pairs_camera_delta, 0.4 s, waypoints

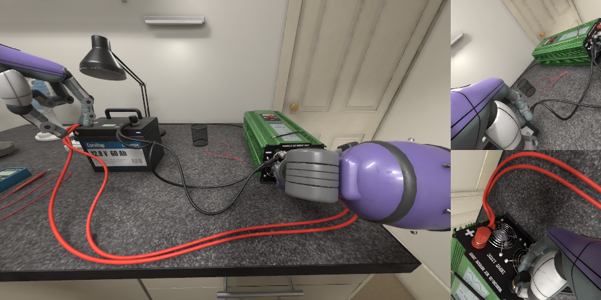R 166 26 440, -3 -48 88, 30 83 46, 14, tips 15 32 124, 23 61 125, 6 62 124, -10 41 62. L -272 -45 266, 0 76 64, -42 59 -69, 24, tips 15 -28 124, 24 -66 125, 6 -67 126, -10 -40 66. Base. Head 0 29. Camera 350, 0 -88 -48

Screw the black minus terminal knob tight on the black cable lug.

R: position x=-1 y=+2 z=+1 rotation rx=-1.5 ry=-25.3 rz=+45.3 grip=-14 thumb thumb_x=+2 thumb_y=+26 thumb_z=-10 index index_x=-2 index_y=-12 index_z=-4 middle middle_x=+0 middle_y=-11 middle_z=-4 ring ring_x=+0 ring_y=+1 ring_z=-4 | L: position x=+0 y=+0 z=+0 grip=-1 thumb thumb_x=+0 thumb_y=+0 thumb_z=+0 middle middle_x=+0 middle_y=+0 middle_z=+0 ring ring_x=+0 ring_y=+0 ring_z=-1 | base forward=+0 left=+0 turn_left=+0.0
